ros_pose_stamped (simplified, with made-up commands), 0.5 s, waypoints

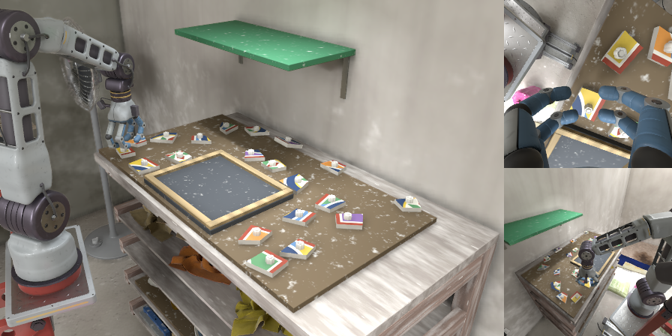R 602 252 86, 0 -1 -100, 72 69 -1, 35, tips 18 -29 131, 18 22 130, -18 22 130, -18 -22 130. Base. Camera 396 -1129 712, 37 80 -47, 91 -42 0
pose: {position: {x: 0.6022, y: 0.2517, z: 0.0861}, orientation: {x: 0.392, y: 0.920, z: -0.007, w: 0.003}}
gripper: {position: 0.0352}
thumb: {thumb_x: 0.0184, thumb_y: -0.0292, thumb_z: 0.1312}
index: {index_x: 0.0184, index_y: 0.0219, index_z: 0.1296}
middle: {middle_x: -0.0184, middle_y: 0.0219, middle_z: 0.1296}
ring: {ring_x: -0.0184, ring_y: -0.0219, ring_z: 0.1295}
base: {forward: 0.0000, left: 0.0000, turn_left: 0.000}

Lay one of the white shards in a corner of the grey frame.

pose: {position: {x: 0.6078, y: 0.3204, z: 0.0608}, orientation: {x: 0.522, y: 0.853, z: -0.003, w: 0.001}}
gripper: {position: 0.0341}
thumb: {thumb_x: 0.0184, thumb_y: -0.0252, thumb_z: 0.1303}
index: {index_x: 0.0184, index_y: 0.0244, index_z: 0.1306}
middle: {middle_x: -0.0184, middle_y: 0.0244, middle_z: 0.1306}
ring: {ring_x: -0.0184, ring_y: -0.0244, ring_z: 0.1306}
base: {forward: 0.0002, left: 0.0001, turn_left: 0.000}
